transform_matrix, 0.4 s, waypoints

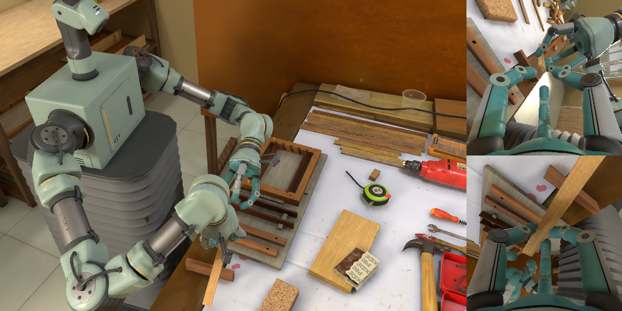R 468 -211 119, 0 36 -93, -100 0 0, 20, tips 0 -22 147, 13 10 144, -12 10 144. L 475 -121 152, 0 -94 -33, 8 -33 94, 29, tips 0 23 146, 20 -11 146, -20 -11 147. Base. Camera 668 -801 911, -21 73 -65, 96 27 -1
right matrix: -0.004 -1.000 -0.001 0.468 -0.931 0.003 0.364 -0.211 -0.364 0.003 -0.931 0.119; gripper: 0.020; thumb: 0.000 -0.022 0.147; index: 0.013 0.010 0.144; middle: -0.012 0.010 0.144
left matrix: 0.997 0.077 -0.004 0.475 0.021 -0.328 -0.944 -0.121 -0.074 0.942 -0.329 0.152; gripper: 0.029; thumb: 0.000 0.023 0.146; index: 0.020 -0.011 0.146; middle: -0.020 -0.011 0.147
base: 0.000 0.000 0.000

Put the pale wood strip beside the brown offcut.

right matrix: -0.004 -1.000 -0.001 0.468 -0.931 0.003 0.364 -0.212 -0.364 0.003 -0.931 0.119; gripper: 0.005; thumb: 0.000 -0.013 0.143; index: 0.010 0.005 0.142; middle: -0.009 0.005 0.142
left matrix: 0.989 0.146 -0.002 0.474 0.046 -0.324 -0.945 -0.157 -0.139 0.935 -0.327 0.131; index: 0.020 -0.011 0.147
